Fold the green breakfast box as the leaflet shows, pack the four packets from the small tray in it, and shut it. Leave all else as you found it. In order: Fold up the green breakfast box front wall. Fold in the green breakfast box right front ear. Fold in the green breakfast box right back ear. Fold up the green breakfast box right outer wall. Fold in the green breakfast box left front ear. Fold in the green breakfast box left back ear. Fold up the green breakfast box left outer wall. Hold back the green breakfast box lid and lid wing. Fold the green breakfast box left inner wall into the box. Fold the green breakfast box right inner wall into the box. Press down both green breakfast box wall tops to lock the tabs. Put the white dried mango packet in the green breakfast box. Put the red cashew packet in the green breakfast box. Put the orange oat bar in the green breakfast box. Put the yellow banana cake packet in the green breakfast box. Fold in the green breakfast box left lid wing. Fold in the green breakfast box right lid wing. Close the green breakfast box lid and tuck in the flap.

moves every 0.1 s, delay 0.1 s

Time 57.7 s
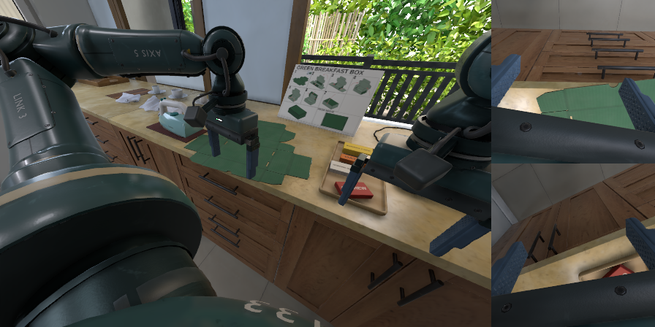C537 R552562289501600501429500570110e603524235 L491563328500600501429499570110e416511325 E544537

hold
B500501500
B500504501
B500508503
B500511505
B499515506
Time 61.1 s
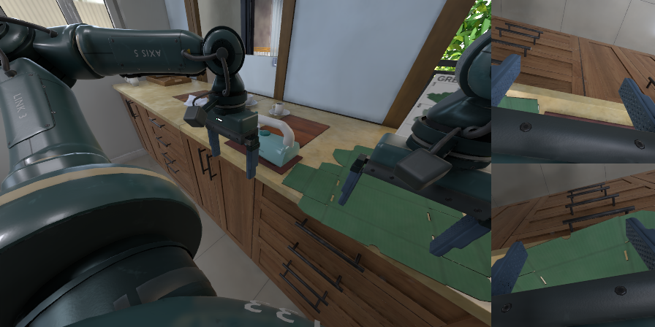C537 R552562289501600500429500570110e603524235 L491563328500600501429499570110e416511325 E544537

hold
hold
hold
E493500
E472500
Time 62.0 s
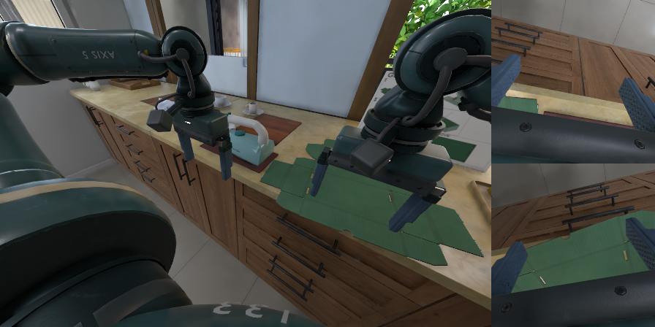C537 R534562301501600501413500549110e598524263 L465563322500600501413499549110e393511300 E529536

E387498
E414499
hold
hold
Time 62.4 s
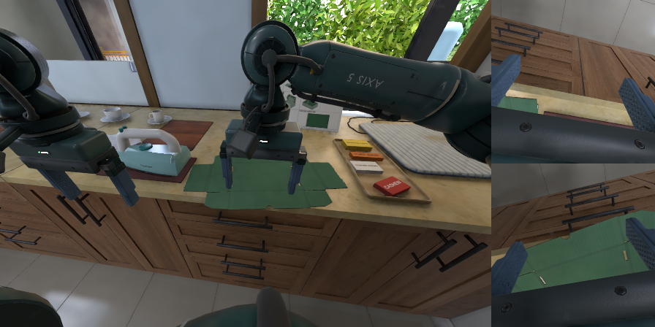C536 R499563309500600501400500505110e573524303 L427563298499600501400499505110e373511246 E503536

hold
hold
hold
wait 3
L499500500
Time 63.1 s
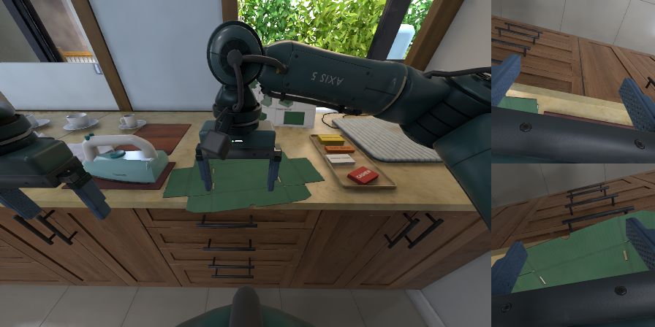C536 R495563309500600501400500501110e569524307 L424563294499600501400499501110e372511240 E500536

L498500501501498499500
L496499503501497497500
L494499504501496496500e496508494
L493499505502494495500e496509493
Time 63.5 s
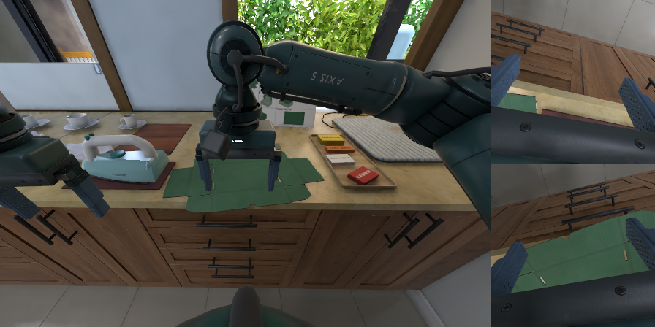C536 R495563309500600501400500501110e569524307 L422563295503600502400503497110e371514239 E500536

L492499506503493494500e494513492
L491500507503492493500e493517493
L490502509502491492500e492521494
L490502510502491491500e492524495
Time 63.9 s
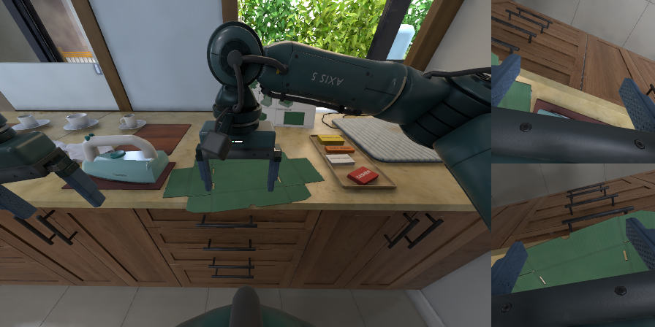C536 R495563309500600501400500501110e569524307 L419563299513599507402514485110e368522235 E500536

L490503511502492490500e492526496
L492505512502492489500e493528499
L494507514502492489500e493532502
L497508516501493489500e495532508
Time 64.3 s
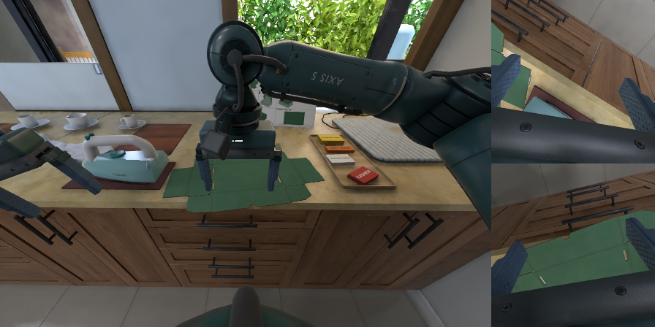C536 R495563309500600501400500501110e569524307 L415565304528595512408530474110e364534235 E500536

L501509518500494488500e495532511
L505511520500496488500
Re499500500 L510510522499497489500e500530521
L514511523498499491500e502530528
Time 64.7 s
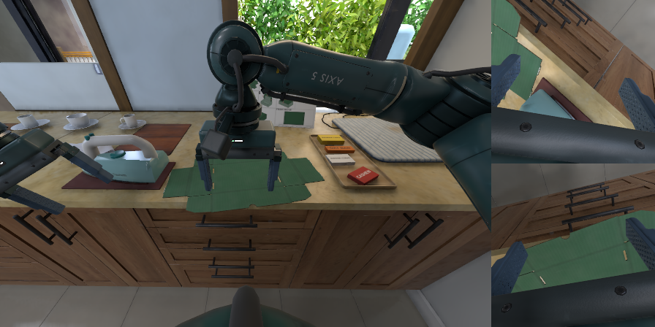C536 R495563309500600501400500501110e569524307 L417569312544589513417546468110e364548242 E500536

L520508525499501492500e505526531
L524508525498502494500e508520535
L528506526498503496500e510513537
L531504526498504498500e513507540
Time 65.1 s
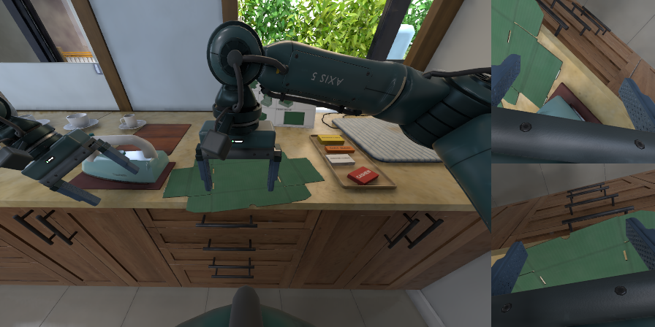C536 R495563309500600501400500501110e569524307 L427572323552585509421553469110e367557257 E500536

L533502525499504500500e515500540
L534500523499505503500e517493540
L534498521500505505500e519487539
L533497520501505507500e521484537
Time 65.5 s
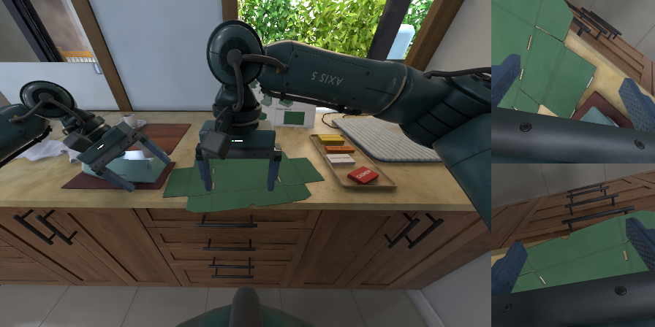C536 R495562309500600501400500501110e569524307 L441572333550587504417549473110e375554274 E500536

L530496519501504509500e521479533
Re500500500 L527495517502504511500e522474530
L523494516503503512500e522471525
L519493516504502513500e522470521
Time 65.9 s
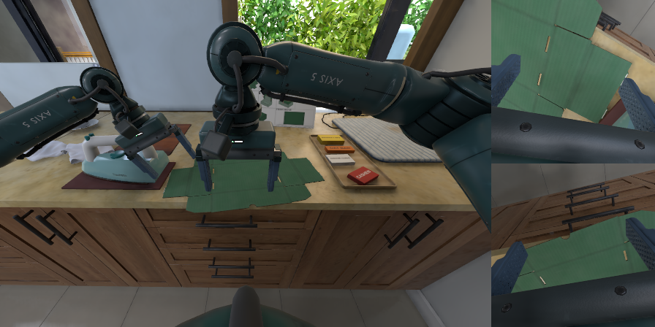C536 R495563309500600501400500501110e569524307 L453570341536593503409536480110e385544288 E500536

L515491515504501513500e522469517
L511490513505500513500e521470513
L507490513506499512500e519472509
L505489512506499512500e518474507
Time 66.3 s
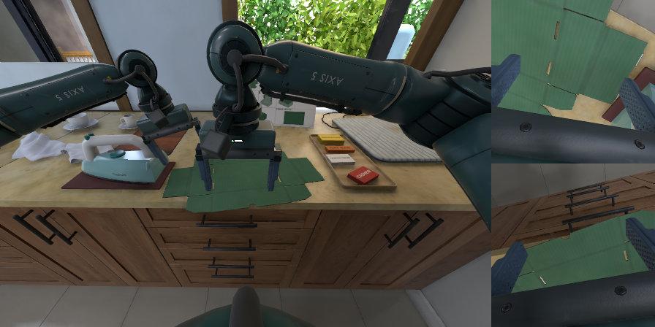C536 R495562309500600501400500501110e569524307 L458566347518598510404519482110e394530294 E500536

L503489511505498511500e517475505
L501490510505498509500e515478503
L499491508504498508500e513481501
L499492507504499507500e510485500
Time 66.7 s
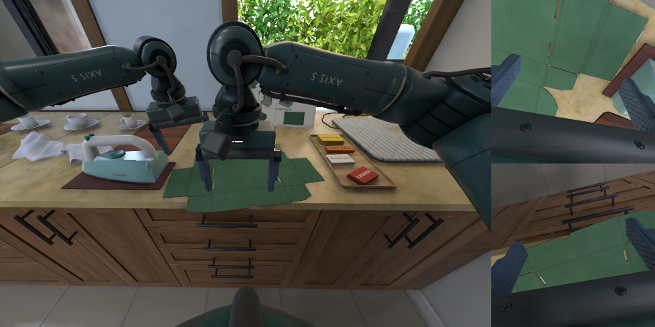C536 R495563309500600501400500501110e569524307 L459562351503598517402506480110e401521295 E500536

L499493505503499505500e508488500
L499495503502499503500
hold
L500499501
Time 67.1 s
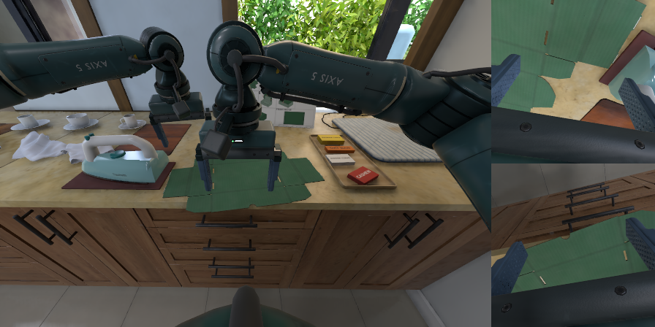C536 R495563309500600501400500501110e569524307 L459560353497598520402502479110e403518295 E500536

hold
hold
R513506519501510502460 L498509512502499501460
R527512538503519503460 L495517525503499501460
R534515547504523504460 L496522531503499500460
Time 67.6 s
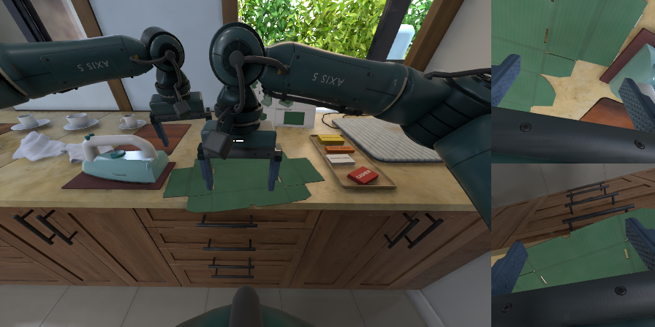C536 R499564315498600502401498510100e575527306 L458562357497597522403502478102e404520297 E500536

R532514546504523504460 L496521530504499500460
R532513545504524504460 L494520529504499500460
R532514546504524504460 L494520529504499501460
R533514546504523504460 L495520529504498501460
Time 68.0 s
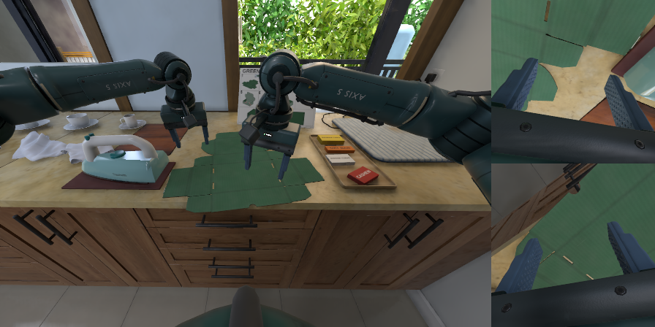C536 R513570335494599509411491544064e586532303 L456571370496596527403503476066e408525301 E500536

R533514546504523504460 L496520529504498500460
R532514546504523504460 L495520530504499500460
R532514546504523504460 L495520530504499500460
R532514546504523504467e505505498 L495520529504499500465
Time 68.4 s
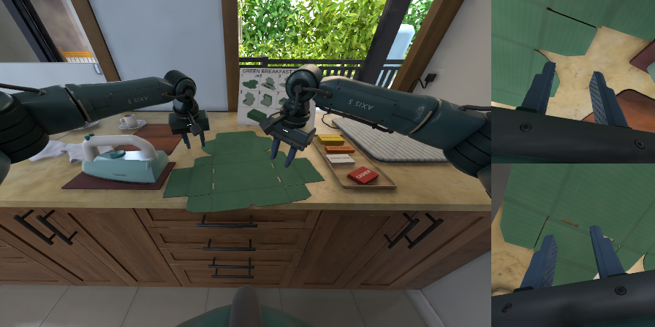C536 R527576355492598517432482571028e592537302 L454580382495595532403503474030e413531305 E500536

R532514546504524504500 L496518527504499500500
R532513546504524504500 L497511517503499501500
R532513546504523504500
R532513546505523504500
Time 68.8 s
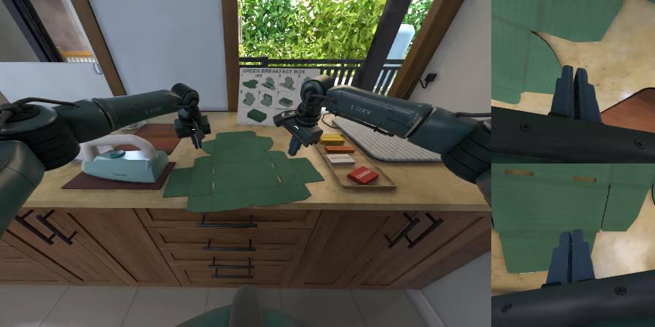C536 R541582375493597524462475589000e590540303 L453586392494593535404504473000e418534308 E500536

R529513543505522504500
R518508527503514502500
R505502510
hold
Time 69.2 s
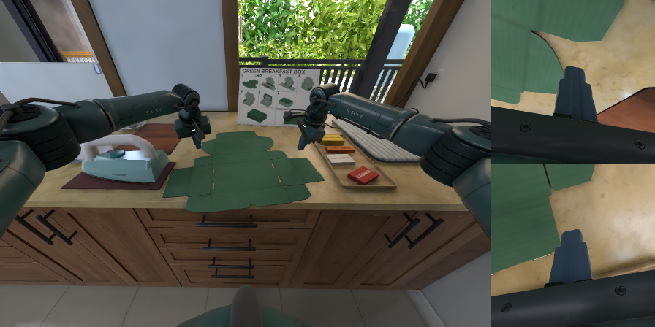C536 R551586389496595530487470594000e586542305 L453586391494593536404504473000e418534307 E500536

hold
hold
R500500500
R499509501 L500508502
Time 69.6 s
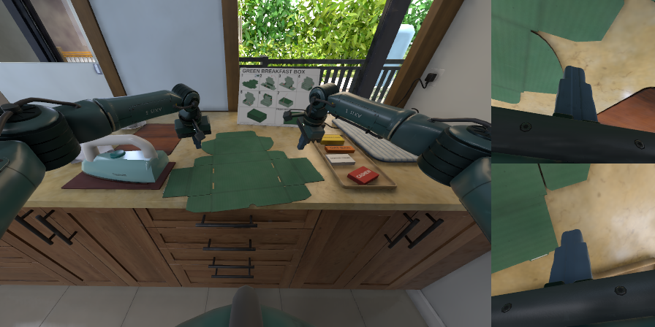C536 R551586389496595531486469594000e586542305 L453586391494593536404504473000e418534308 E500536

R499524503 L500524504
R499530504 L501530505
R500522503 L500522503
R500511497 L501510498
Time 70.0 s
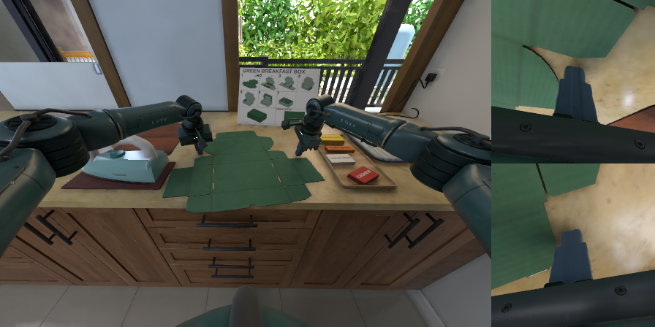C536 R550595391496595531486469594000e585546306 L453595393494593536404504473000e419539309 E500536

R501508489500501500500 L502506494500501500500e495498498
R503508480498503500500 L503506490499503500500e492496497
R504508471497504500500 L505507485498504500500
R505508466497504499500 L507507481497504500500
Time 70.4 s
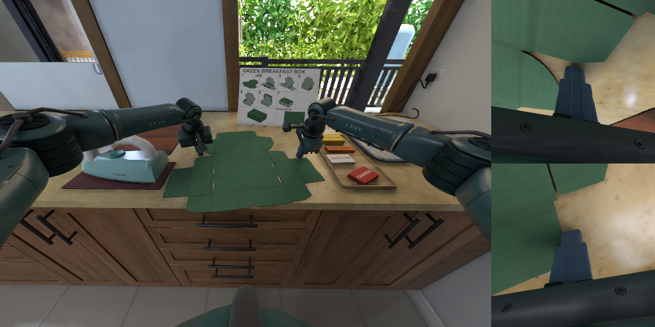C536 R551595385496594533490467594000e593546302 L454595391495592538403505476000e416537308 E500536

R505508463497504499500 L508507479497505499500
R505508462497505500500 L509507478497505499500
R505507461496505500500 L509507478497506500500
R505507462496505499500 L509507480497506500500
